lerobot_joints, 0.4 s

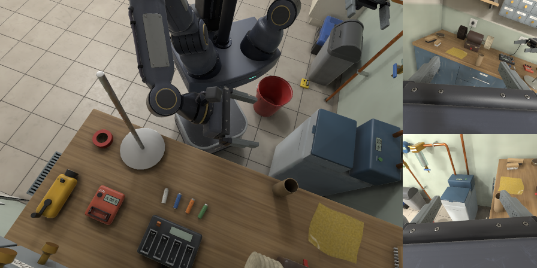R joints 26 9 5 102 57 70 71, 471 -207 1161, 42 85 -31, 89 -45 -6, 110. L joints 34 -32 -13 132 67 70 78, 319 265 1211, 84 -53 -15, -50 -85 18, 110. Torso joints 516. Camera 625 -445 1625, -34 21 -92, 40 91 6
{"right_j1.pos": 26.4, "right_j2.pos": 8.8, "right_j3.pos": 5.0, "right_j4.pos": 102.4, "right_j5.pos": 57.3, "right_j6.pos": 70.2, "right_j7.pos": 70.6, "right_grip.pos": 100, "left_j1.pos": 34.1, "left_j2.pos": -32.4, "left_j3.pos": -12.9, "left_j4.pos": 132.4, "left_j5.pos": 67.0, "left_j6.pos": 69.6, "left_j7.pos": 78.1, "left_grip.pos": 100, "t1.pos": 516.3}

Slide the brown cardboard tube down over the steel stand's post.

{"right_j1.pos": 16.8, "right_j2.pos": 18.1, "right_j3.pos": 6.0, "right_j4.pos": 99.7, "right_j5.pos": 52.2, "right_j6.pos": 45.4, "right_j7.pos": 78.7, "right_grip.pos": 100, "left_j1.pos": 34.1, "left_j2.pos": -32.4, "left_j3.pos": -12.9, "left_j4.pos": 132.4, "left_j5.pos": 67.0, "left_j6.pos": 69.6, "left_j7.pos": 78.1, "left_grip.pos": 100, "t1.pos": 516.3}
